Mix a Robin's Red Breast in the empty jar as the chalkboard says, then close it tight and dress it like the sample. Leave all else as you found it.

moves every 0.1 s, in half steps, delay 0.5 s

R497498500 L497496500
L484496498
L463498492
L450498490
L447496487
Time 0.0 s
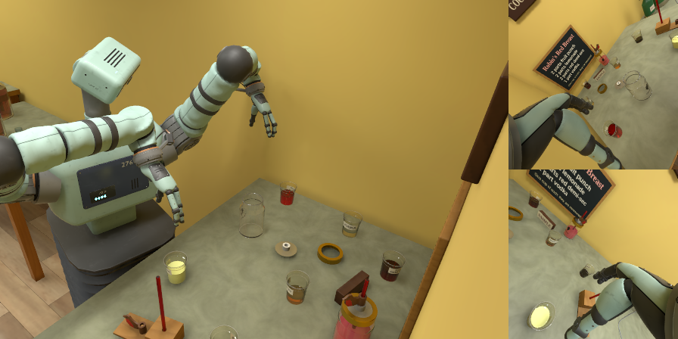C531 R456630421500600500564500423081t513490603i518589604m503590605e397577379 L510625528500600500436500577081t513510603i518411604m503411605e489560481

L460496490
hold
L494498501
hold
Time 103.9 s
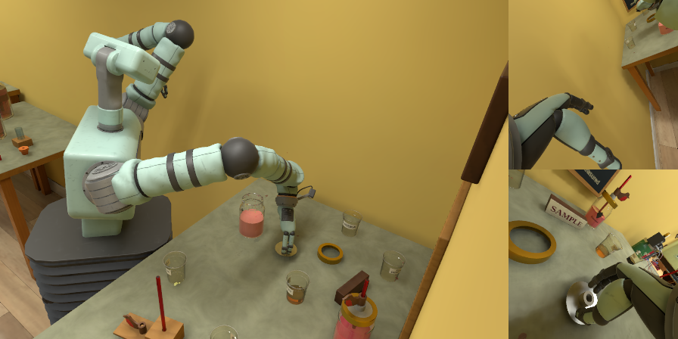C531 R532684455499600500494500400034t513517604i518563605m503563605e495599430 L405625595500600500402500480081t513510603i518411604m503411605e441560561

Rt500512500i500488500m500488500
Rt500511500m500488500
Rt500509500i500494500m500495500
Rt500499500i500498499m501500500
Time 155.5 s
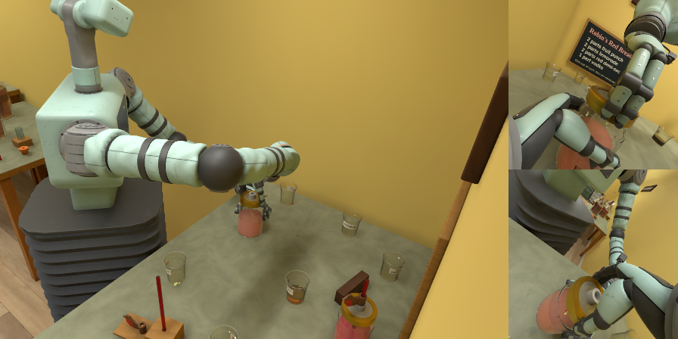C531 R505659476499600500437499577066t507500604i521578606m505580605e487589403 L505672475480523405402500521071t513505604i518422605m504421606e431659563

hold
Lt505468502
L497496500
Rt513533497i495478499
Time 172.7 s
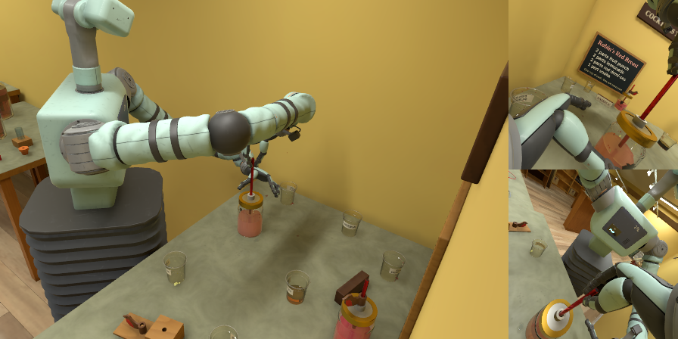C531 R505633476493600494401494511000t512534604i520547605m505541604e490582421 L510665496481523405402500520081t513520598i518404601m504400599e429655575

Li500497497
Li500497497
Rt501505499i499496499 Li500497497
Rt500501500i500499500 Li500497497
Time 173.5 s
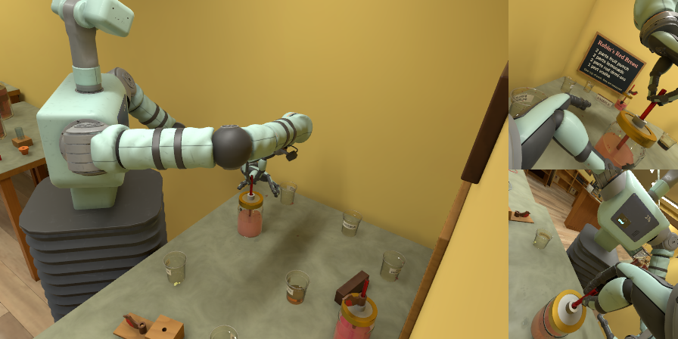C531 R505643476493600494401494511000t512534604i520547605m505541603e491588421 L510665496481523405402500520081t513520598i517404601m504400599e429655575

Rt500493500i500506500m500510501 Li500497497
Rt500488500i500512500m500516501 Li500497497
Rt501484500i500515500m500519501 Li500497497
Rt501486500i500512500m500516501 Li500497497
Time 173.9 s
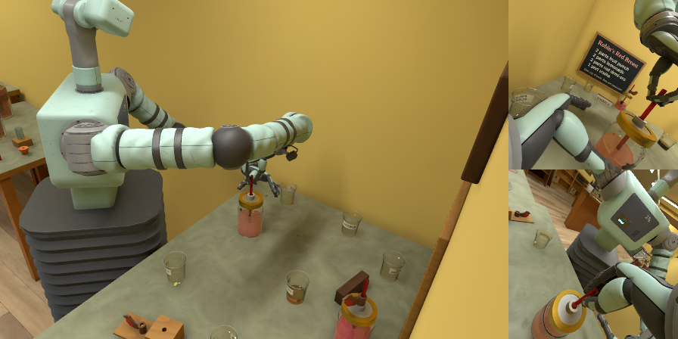C531 R505643476493600494401494511000t512533604i520549606m505542603e491588421 L510665496481523405402500520081t513520598i518404601m504400599e429655575

Ri500506500 Li500497497
Li500497497
Li500497497
Li500497497
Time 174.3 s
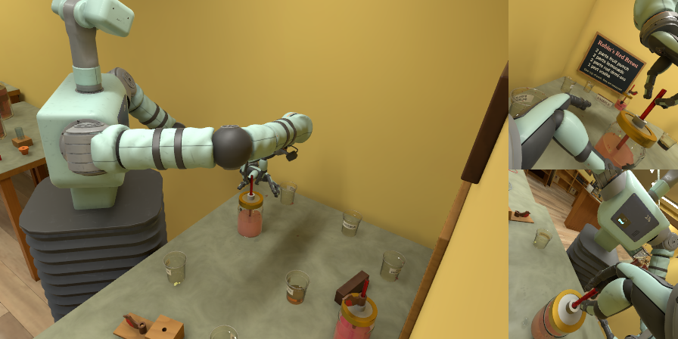C531 R505643476493600494401494511023t512522604i520560606m505556604e491588421 L510665496481523405402500520081t513520598i518404601m504400599e429655575

Li500497497
Li500497497
Li500497497
Li501497497
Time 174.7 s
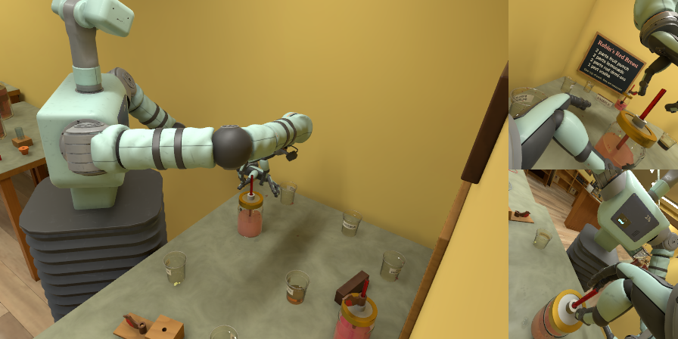C531 R505643476493600494401494511040t513513604i520566606m505566605e491588421 L510665496481523405402500520081t513520598i517404601m504400599e429655575

Li501497497
R498490499 Li501497497
R499462502 Li500497497
R498436499499504502500 Li500497497
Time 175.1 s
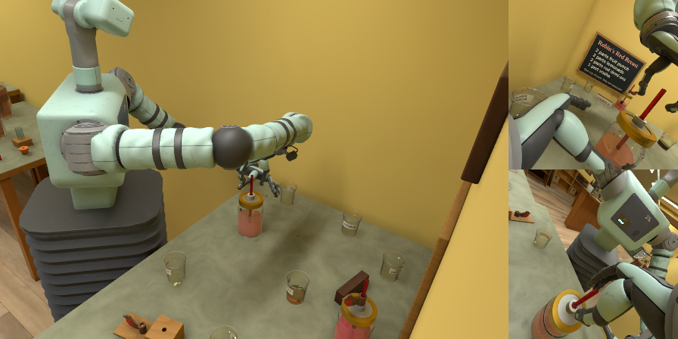C531 R505643476493600494401494511040t513513604i520566606m505566605e491588421 L510665496481523405402500520081t513520598i517404601m504400599e429655575

R489434482496516509500 Li500497497
R476452459494528515500 Li500497497
R461484428493532522500 Li500497497
R448512403493534525500 Li500497497
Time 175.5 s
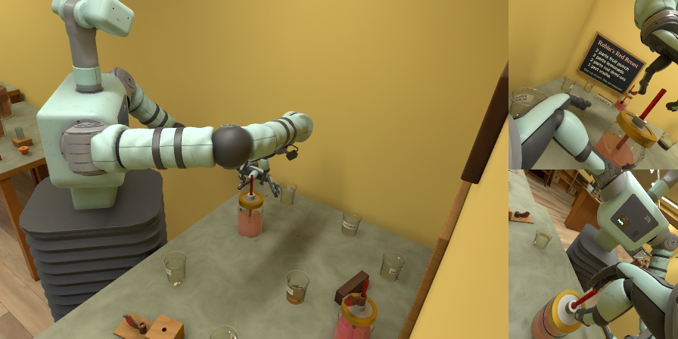C531 R505640476493600494401494511040t513513604i520566606m505566605e490586422 L510665496481523405402500520081t513520598i518404601m504400599e429655575

R438526393495536524500 Li500497497
R435532393496538522500 Li500497497
R434534398497538518500 Li500497497
R432534401498540513500 Li500497497
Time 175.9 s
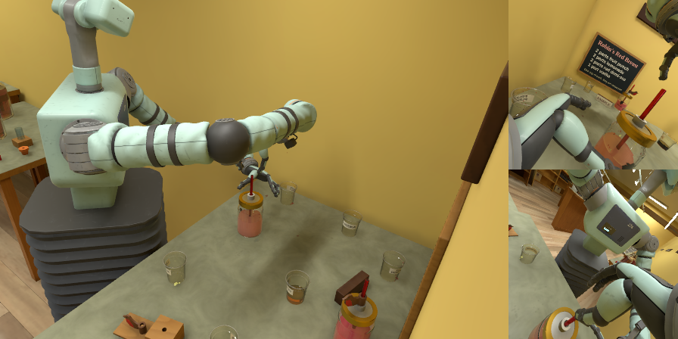C531 R500630468482598492405485529040t513513604i520566606m505566605e488583410 L510665496481523405402500520081t513520598i518404601m504400599e429655575

R431534403498544509500e401492395 Li500497497
R432536401497546508500e392480408 Li501497497
R431536403494548505500 Li501497497
R430540404493550502500 Li501497497
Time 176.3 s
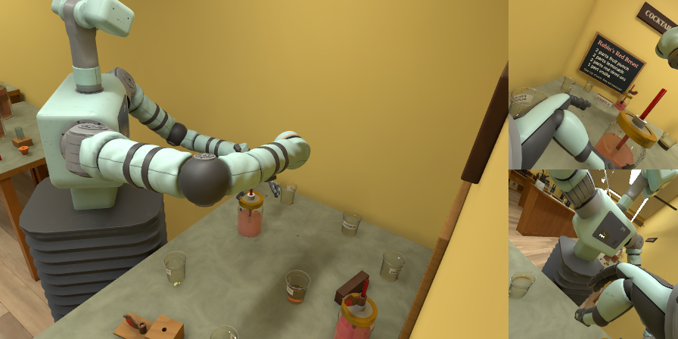C531 R487637445466594496420473554040t513513604i520566606m505566605e477588382 L510665496481524405402500520081t513520598i517404601m504400599e429655575

R430540404493554500500 Li500497497
R428538406488556499500 Li500497497
R429540411486558499500 Li500497497
R431540415483560500500 Li500497497
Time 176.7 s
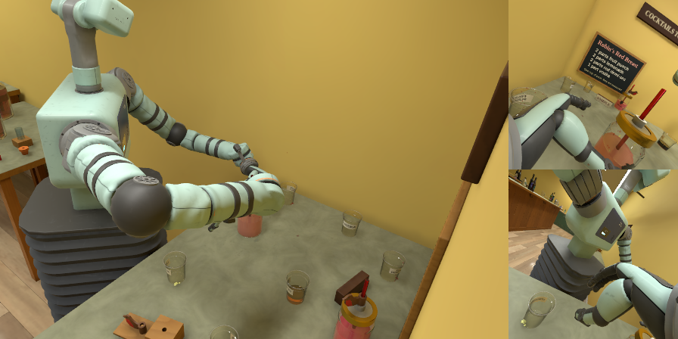C531 R473645424462592507445471578040t513513604i520566606m505566605e453585361 L510665496481523405402500520081t513520598i518404601m504400599e429655575

R435540421482560501500 Li500497497
R439540429482558501500 Li500497497
R445542441482550501500e453478509 Li500497497
R457540455483538502500e472492504 Li500497497
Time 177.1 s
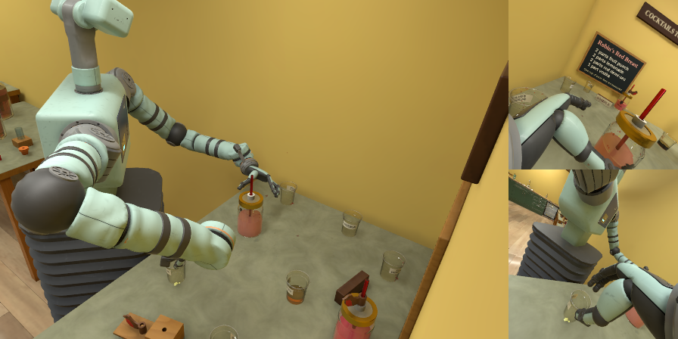C531 R458655403468593516484477596040t513513604i520566606m505566605e426574355 L510665496481524405402500520081t513520598i518404601m504400599e429655575

R474524475489522502500 Li500497497
R489506492 Li500497497
R497498500 Li501497497
Li501497497
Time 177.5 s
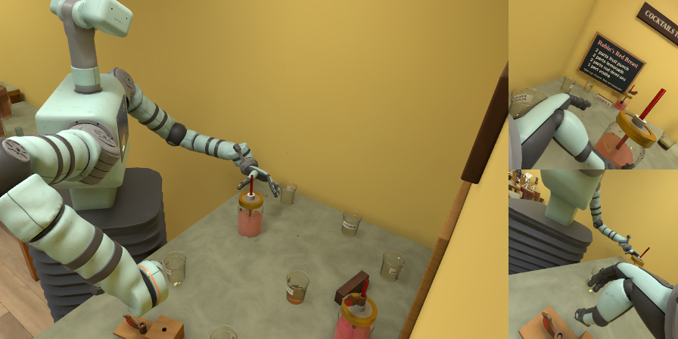C531 R445665387474595517527490596040t513513604i520566606m505566605e412566357 L510665496481523405402500520081t513520598i517404601m504400599e430655574

R498496503500500500500 Li501497497
Li500497497
R496502502t500504500i500496500m500497500 Li500497497
R494522505t500506500i500490500m500491500 Li500497497
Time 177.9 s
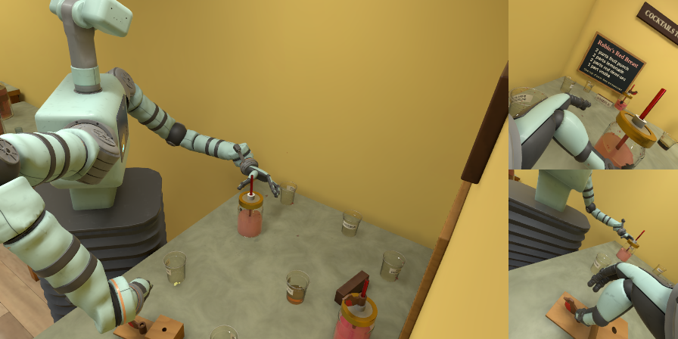C531 R442668383475596515536495593040t513513604i520566606m505566605e411565357 L510665496481524405402500520081t513520598i517404601m504400599e430655574

R491540508i500492500m500489500 Li500497497
R490546510t500505500i500494500m500495500 Li500497497
R490544510t500504500i500496500m500496500 Li500497497
R490538507500500500500t500504500 Li500497497
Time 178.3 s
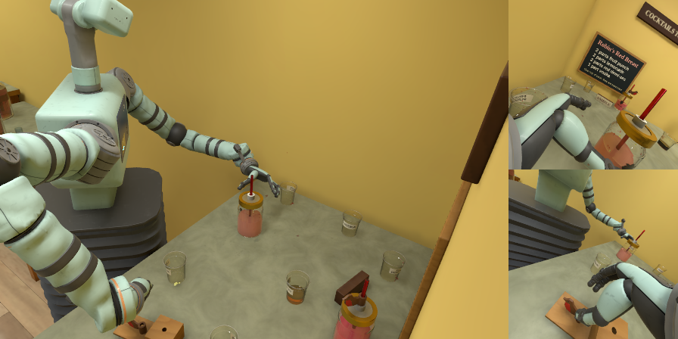C531 R441669383475596515536495593039t513514604i520565606m505565605e411566357 L510665496481524405402500520081t513520598i518404601m504400599e430655574

R491528506t500504500 Li500497497
R494512505t500503499i500498499 Li500497497
Rt500507499i499496499m500496499 Li500497497
Rt500501500i500499500m500499500 Li500497497
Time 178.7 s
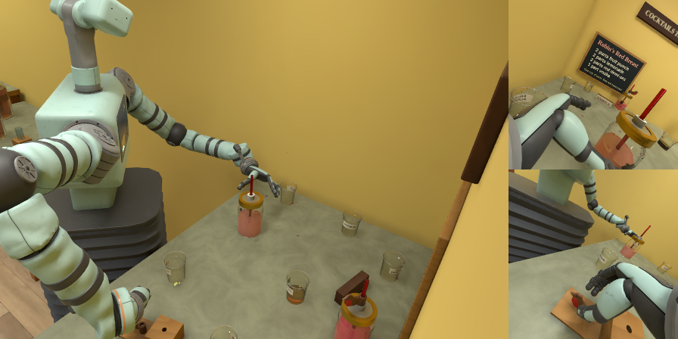C531 R440679385475596515536495593024t513520604i520556606m505557605e418572354 L510665496481524405402500520081t513520598i517404601m504400599e430655574

Ri500501500 Li501497497
Rm500502501 Li501497497
Ri500502500m500501500 Li501497497
R500496503m500501500 Li500497497
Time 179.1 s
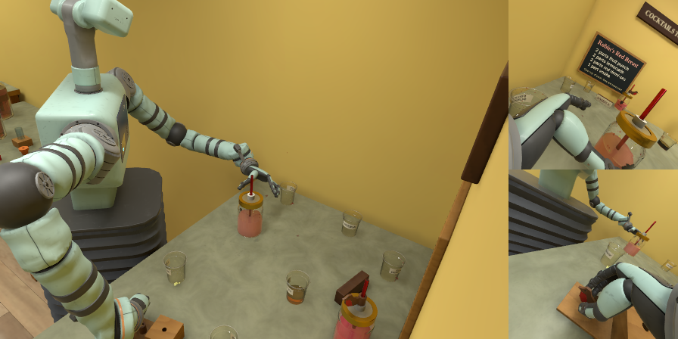C531 R439683386475596515536495593017t513524604i520553605m505554605e421574354 L510665496481524405402500520081t513520598i517404601m504400599e429655575

Li500497497
R498496503 Li500497497
Li500497497
Li500497497
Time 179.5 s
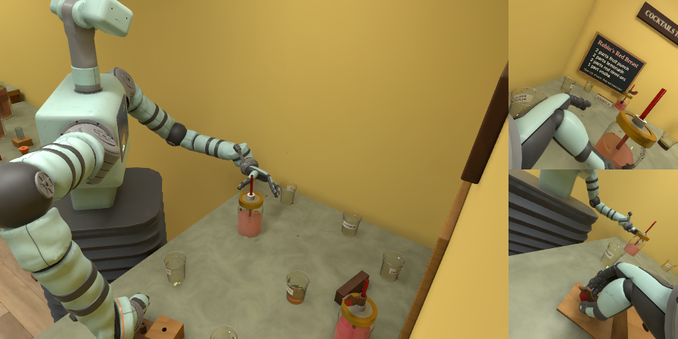C531 R439683386475596515536495593017t513524604i520554605m505554605e421574354 L510665496481524405402500520081t513520598i518404601m504400599e430655574

Li500497497
Rt500505500i500496500m500495500 Li500497497
Li500497497
Ri500495500m500495500 Li500497497
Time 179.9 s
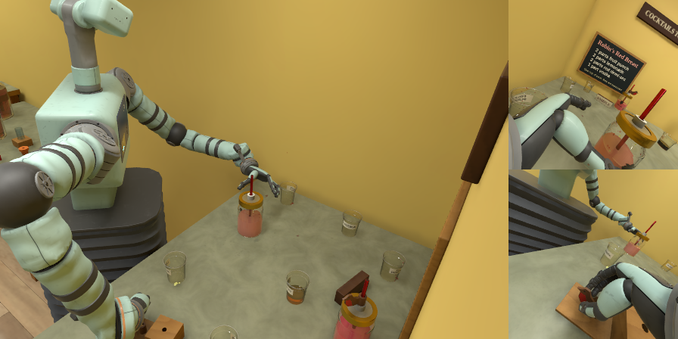C531 R439683386475596515536495593018t513524604i520555605m505555605e421574354 L510665496481524405402500520081t513520598i518404601m504400599e429655574

Rt500504500i500495500m500495500 Li500497497
Rt500504500i500495500m500495500 Li500497497
Rt499504500i500495500m500495500 Li501497497
Rt499504500i500495500m500495500 Li501497497
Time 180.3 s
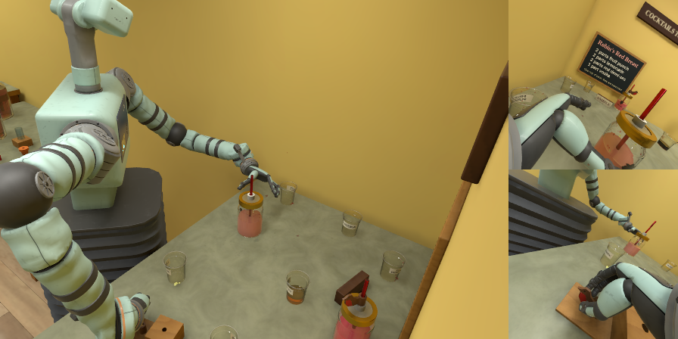C531 R439683386475596515536495593012t513527604i520552605m505552605e421574354 L510665496481524405402500520081t513520598i517404601m504400599e430655574

Rt499500500i500495500m500496500 Li501497497
Rt501505498i499498499m500498498 Li500497497
Rt501511496i499497498m499496497 Li500497497
Rt502516494i499496497m499495496 Li500497497
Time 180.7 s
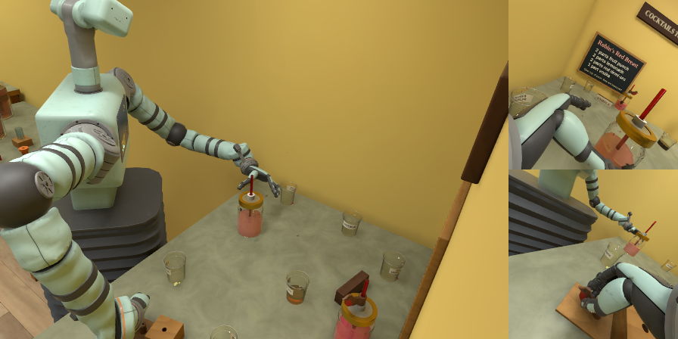C531 R439683386475596515536495593003t513531605i520547605m505546605e421574354 L510665496481524405402500520081t513520598i517404601m504400599e429655574

Rt501514495 Li500497497
Ri499494497m500494497 Li500497497
Li500497497
Li500497497
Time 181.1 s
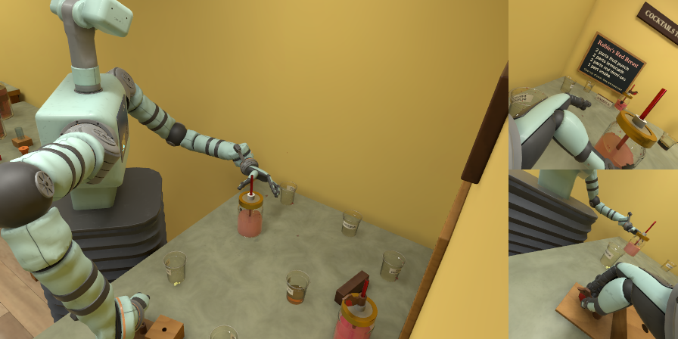C531 R439683386475596515536495593001t513532604i520545606m506545605e421574354 L510665496481524405402500520081t513520598i518404601m504400599e430655574

Ri498494498 Li500497497
Li500497497
R499480502 Li500497497
R499454502 Li500497497
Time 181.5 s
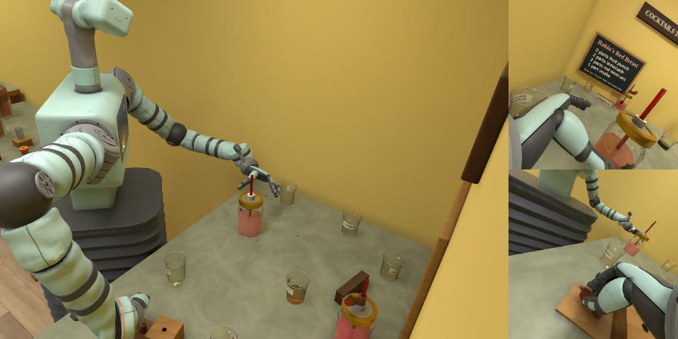C531 R439683386475596515536495593000t513533604i520545605m506545605e421574354 L510665496481524405402500520081t513520598i517404601m504400599e430655574

R520434517500488500500 Li501497497
R551426539500468500500 Li501497497
R572424554500456500500 Li501497497
R582428564500452500500 Li500497497
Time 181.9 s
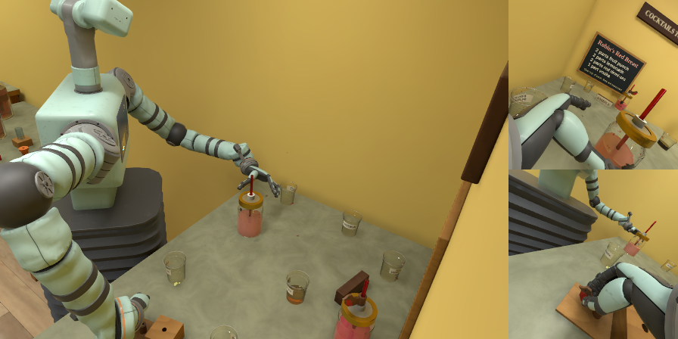C531 R439681386475596515536495593000t513533604i520545605m506545605e420573354 L510665496481524405402500520081t513520598i517404601m504400599e429655574

R583430573500452500500 Li500497497
R580432576502454501500 Li500497497
R577436581503454500500 Li500497497
R573438586501452498500 Li500497497
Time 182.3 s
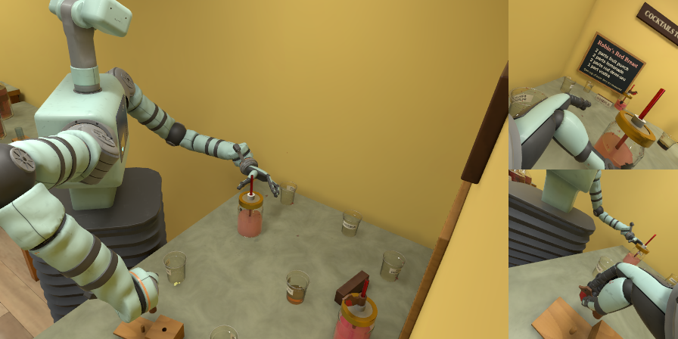C531 R449666392473596509517495598000t513533604i520545605m506545605e418568356 L509665496481523405402500520081t513520598i518404601m504400599e429655574

R571440589501452498500e617540531 Li500497497
R568442592500452500500e625532550 Li500497497
R566446595500450500500 Li500497497
R564450598501450498500 Li500497497
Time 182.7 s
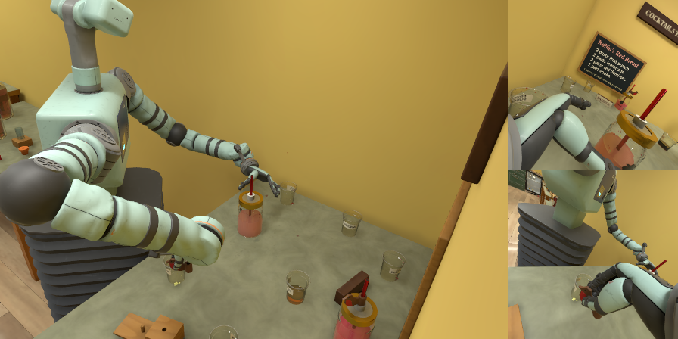C531 R467652408470596499481495598000t513533604i520545605m506545605e433576355 L510665496481524405402500520081t513520598i518404601m504400599e429655574

R558452602501450498500 Li500497497
R553454605500448500500 Li501497497
R548460609500448500500 Li501497497
R544468614501446498500 Li501497497
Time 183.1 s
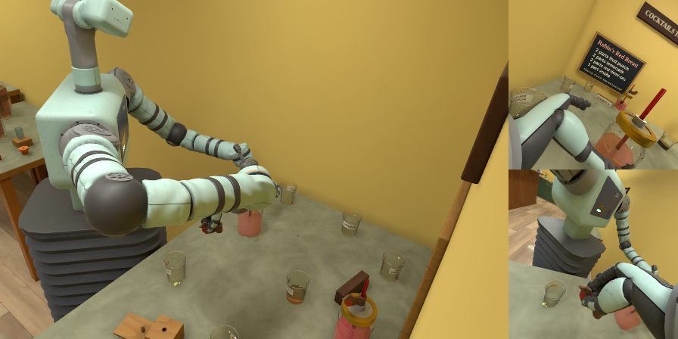C531 R483640427473595488446495584000t513533604i520545605m506545605e459584366 L510665496481524405402500520081t513520598i517404601m504400599e429655575

R536482605501450498500 Li500497497
R524496591501460498500 Li500497497
R513504560501474498500 Li500497497
R505504524501488498500 Li500497497
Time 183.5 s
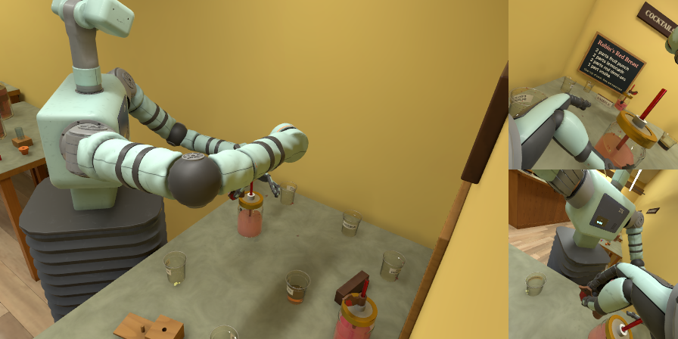C531 R496631450479595478418495557000t513533604i520545605m506545605e482584392 L510665496481524405402500520081t513520598i518404601m504400599e429655575

R500502503 Li500497497
Li500497497
Li500497497
Li500497497
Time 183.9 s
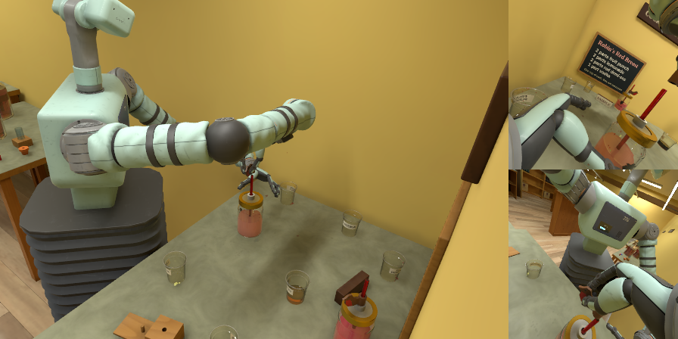C531 R502629470486595473405495529000t513533604i520545605m506545605e489581419 L510665496481523405402500520081t513520598i518404601m504400599e429655575

Li500497497
Li500497497
Li500497497
R495498496 Li501497497
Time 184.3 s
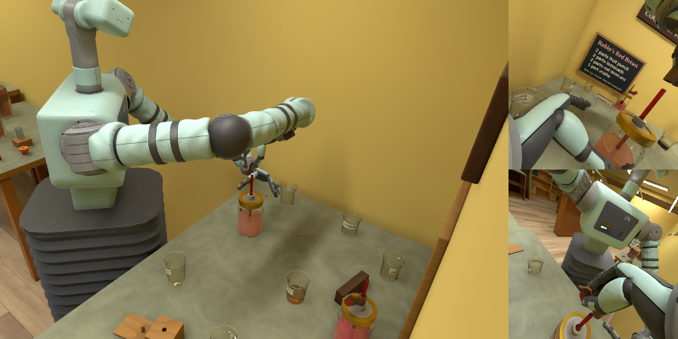C531 R503629470487596474404495528000t513533604i520545605m506545605e490581420 L510665496481523405402500520081t513520598i517404601m504400599e429655575

Li501497497
R497498498 Li501497497
Li500497497
Li500497497
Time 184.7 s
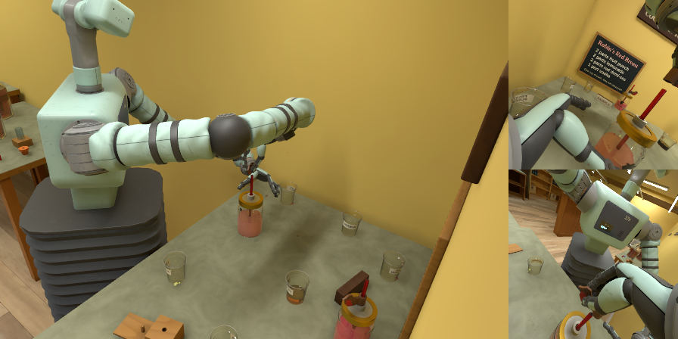C531 R503629471487596474404495528000t513533604i520545605m506545605e490581420 L510665496481523405402500520081t513520598i517404601m504400599e429655575

Li500497497
R497502498500500503500 Li500497497
R496504495501498506500 Li500497497
R496504495500498507500 Li500497497
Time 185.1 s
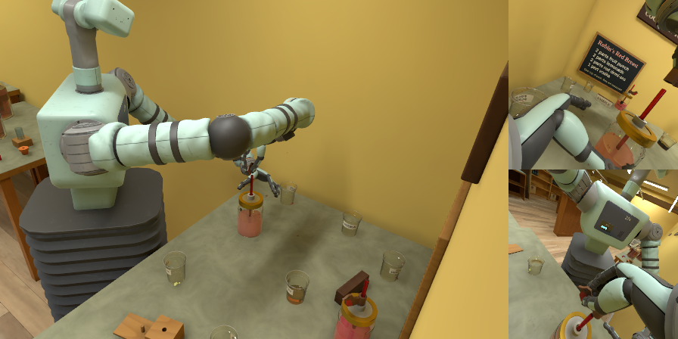C531 R502630470487596474404495528000t513533604i520545605m506545605e490581420 L510665496481523405402500520081t513520598i518404601m504400599e429655575

R498504496499500504500 Li500497497
Li500497497
R497500498499500502500 Li500497497
Li500497497
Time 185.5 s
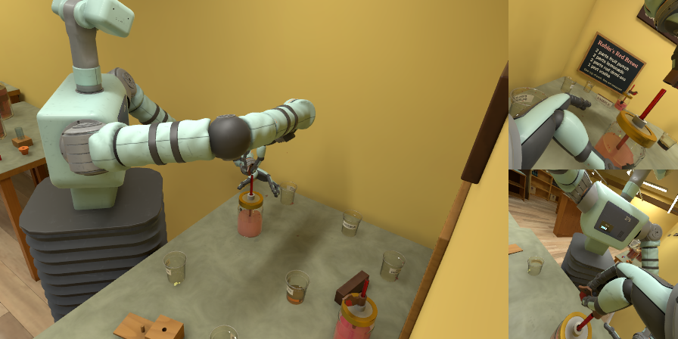C531 R502630470485595474404493528000t513533604i520545605m506545605e490582420 L510665496481523405402500520081t513520598i518404601m504400599e429655575

Li500497497
Li501497497
Li501497497
Li501497497
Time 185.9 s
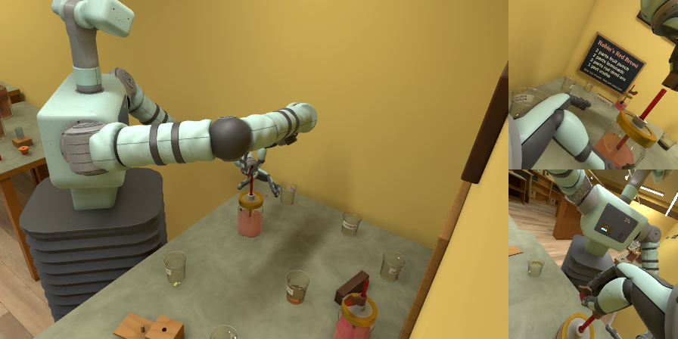C531 R502631469483595473404490528000t513533604i520545605m506545605e490582421 L510665496481523405402500520081t513520598i517404601m504400599e429655575

R496500502 Li500497497
R496502502499500502500 Li500497497
R496504502t502513495 Li500497497
R497506500 Li500497497
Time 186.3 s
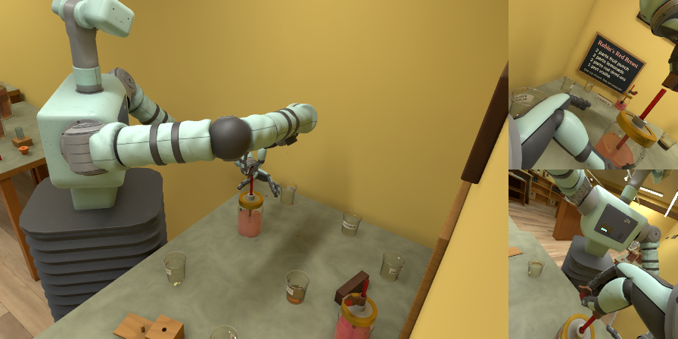C531 R502631469482595473404490528000t513533604i520545605m506545605e490582421 L510665496481523405402500520081t513520598i518404601m504400599e429655575

R498506499 Li500497497
R498506499 Li500497497
R497506500 Li500497497
R496504499 Li500497497
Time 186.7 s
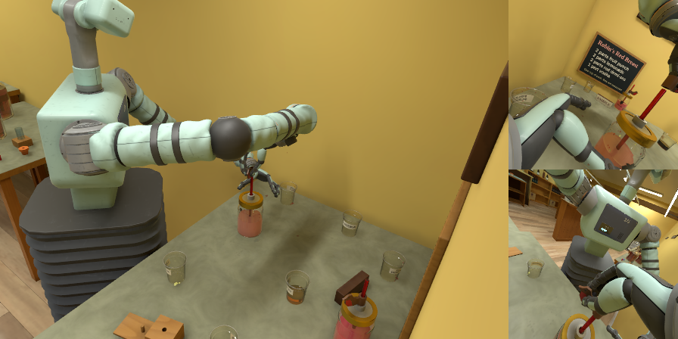C531 R502632470482594472404489528000t513533604i520545605m506545605e490583421 L510665496481523405402500520081t513520598i518403601m504400599e429655575

R496502499 Li500497497
Li500497497
Li500497497
Li501497497
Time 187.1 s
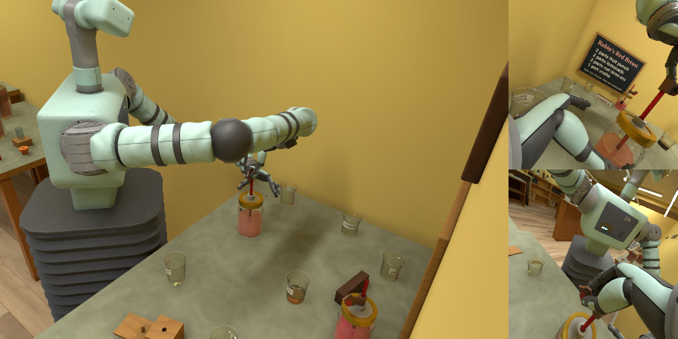C531 R502634470482594472404489528000t513533604i520545605m506545605e490584422 L510665496481523405402500520081t513520598i517403601m504400599e429655575

R498502499 Li501497497
R498520499 Li501497497
R497540500 Li500497497
R497550500498500499500 Li500497497
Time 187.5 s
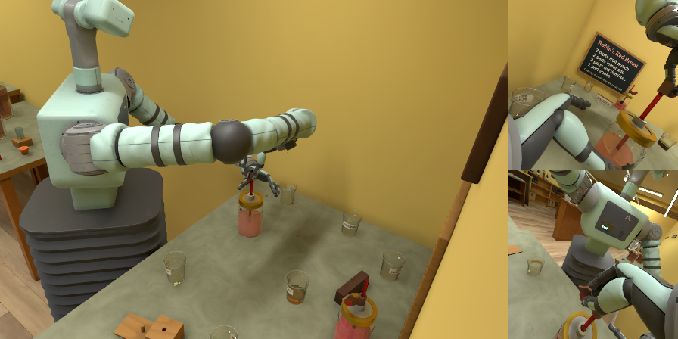C531 R502635470482594472404490528000t513533604i520545605m506545605e490584422 L510665496481523405402500520081t513520598i517403601m504400599e429655575

R497550500 Li500497497
R497540500 Li500497497
R497526500 Li500497497
R497512500 Li500497497
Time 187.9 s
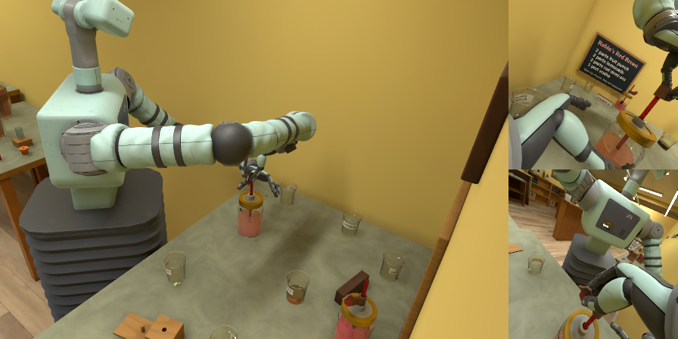C531 R502640470482594472404489528000t513533604i520545605m506545605e491587422 L510665496481523405402500520081t513520598i518403601m504400599e429655575

Li500497497
Li500497497
R497496498 Li500497497
Rt501509497i499496498m499495498 Li500497497
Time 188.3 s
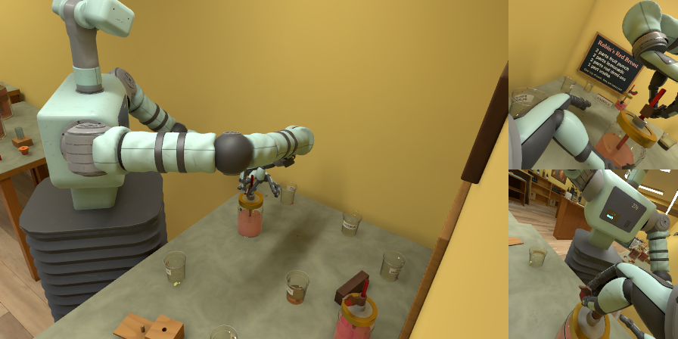C531 R502649470482594472404490528000t513533604i520545605m506545605e491593423 L510665496481523405402500520081t513520598i517403601m504400599e429655575

Rt500503499i500499499m500499499 Li501497497
Rt500499500i500501500m500501500 Li501497497
Rt500499500i500501500m500502500 Li501497497
Rt500498500i500502500m500502500 Li500497497
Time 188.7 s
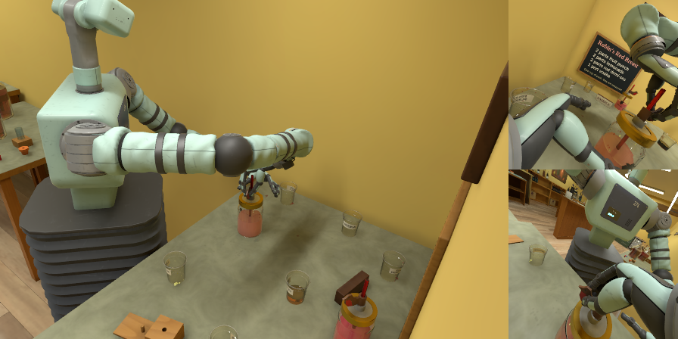C531 R502650470482594472404490528000t513533604i520545605m506545605e491593423 L510665496481523405402500520081t513520598i517403601m504400599e429655575

Rt500498500i500503500m500502500 Li500497497
Rt500493500i500506500m500507500 Li500497497
Rt500492500i500508500m500509500 Li500497497
Li500497497
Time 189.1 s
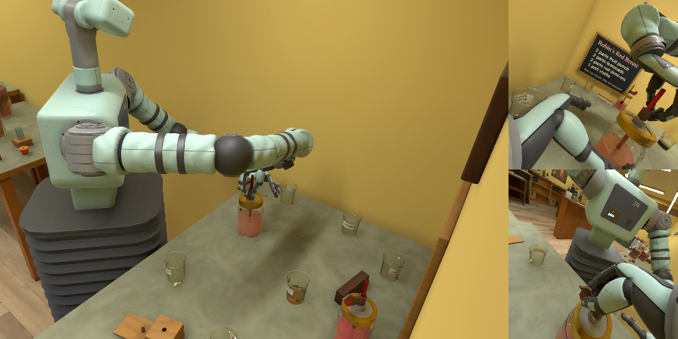C531 R502650470482594472404490528002t513531604i520547605m506546605e491593423 L510665496481523405402500520081t513520598i518403601m504400599e429655575

Li500497497
Li500497497
Rt500499500i500501500m499501500 Li500497497
Li500497497
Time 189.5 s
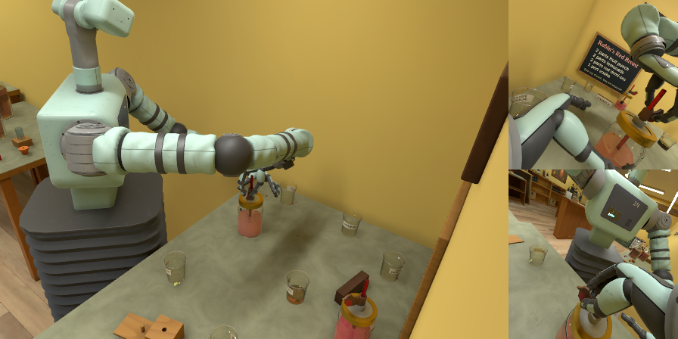C531 R502650470482594472404490528013t513526604i520552605m506552605e491593423 L510665496481523405402500520081t513520598i518403601m504400599e429655575

Li500497497
Li500497497
Li501497497
Li501497497
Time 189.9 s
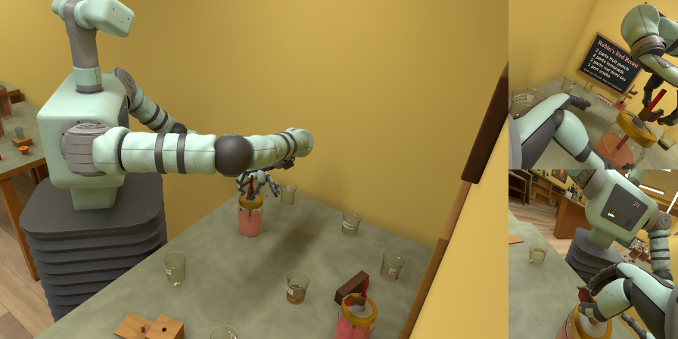C531 R502650470482594472404490528021t513523604i520556605m506556605e491593423 L510665496481523405402500520081t513520598i517403601m504400599e429655575

R498494499t500496500i500504500m500504500 L495496504i501497497
R497476500t500490500i500509500m500509500 L488496519i500497497
R496456499t500485500i500514500m500514500 L485498534i500497497
R496436499t500482500i500517500m500517500 L481496541i500497497
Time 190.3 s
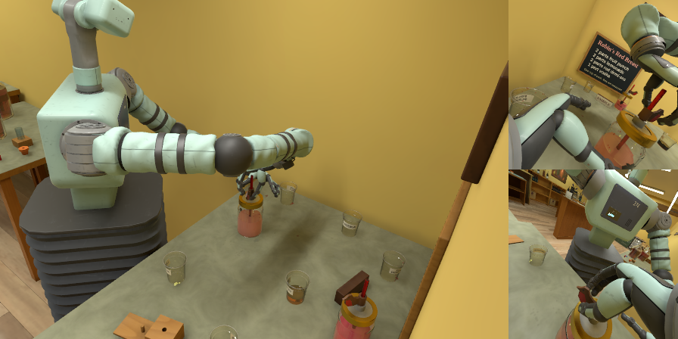C531 R502650470482594472404490528021t513523604i520556605m505557605e491593423 L510665496481523405402500520081t513520598i517403601m504400599e429655575

R493424500t500481500i500516500m500518500 L480496543i500497497
R475422496t500484500i500516500m500519500 L479496542i500497497
R455432493t500485499i500512500m500514500 L481498536i500497497
R436448489 L488498519i500497497
